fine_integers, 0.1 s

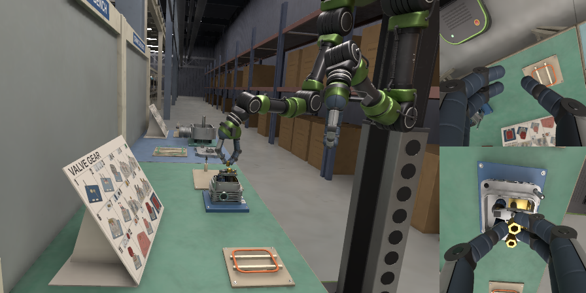R 569 11 168, 0 0 -100, -98 -20 0, 6, tips 0 -13 146, 12 10 148, -12 10 147. L 359 382 320, 0 0 -100, 50 87 0, 20, tips 0 19 145, 12 -18 146, -12 -18 147. Base. Camera 756 1094 437, -14 -97 -19, -99 13 6
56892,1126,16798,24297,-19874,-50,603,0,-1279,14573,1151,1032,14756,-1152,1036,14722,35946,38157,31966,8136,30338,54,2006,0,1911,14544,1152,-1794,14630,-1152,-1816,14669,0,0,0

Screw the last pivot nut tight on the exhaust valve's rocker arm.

56867,1062,16606,24296,-19875,-47,0,0,-767,14438,1151,489,14552,-1152,683,14541,35944,38140,31977,8135,30330,74,1989,0,1879,14556,1151,-1752,14640,-1151,-1806,14674,12,12,1
